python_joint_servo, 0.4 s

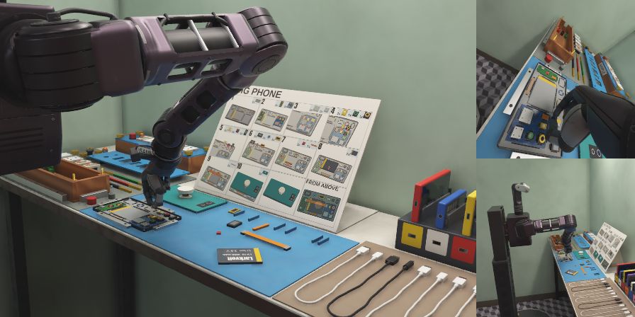R joints 99 12 -130 109 57 -25 48, 401 76 25, -4 -11 -99, 32 94 -11, 2, tips 14 28 90, 15 48 92, 6 37 57, -8 35 50, -18 34 46. Torso joints 642. Base. Camera -247 -711 387, 74 63 -24, 65 -76 3
arm.servo_j([1.730, 0.203, -2.277, 1.896, 0.997, -0.441, 0.834])
arm.gripper.move(0.002)
arm.move_thumb(0.014, 0.028, 0.090)
arm.move_index(0.015, 0.048, 0.092)
arm.move_middle(0.006, 0.037, 0.057)
arm.move_ring(-0.008, 0.035, 0.050)
arm.move_little(-0.018, 0.034, 0.046)
torso.move(0.642)
base.move(0.000, 0.000, 0.000)

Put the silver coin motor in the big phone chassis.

arm.servo_j([1.625, 0.066, -2.188, 1.582, 1.661, -0.342, -0.050])
arm.gripper.move(0.000)
arm.move_thumb(0.015, 0.033, 0.088)
arm.move_index(0.016, 0.043, 0.090)
arm.move_middle(0.006, 0.037, 0.054)
arm.move_ring(-0.008, 0.036, 0.048)
arm.move_little(-0.018, 0.034, 0.045)
base.move(0.000, 0.000, 0.001)
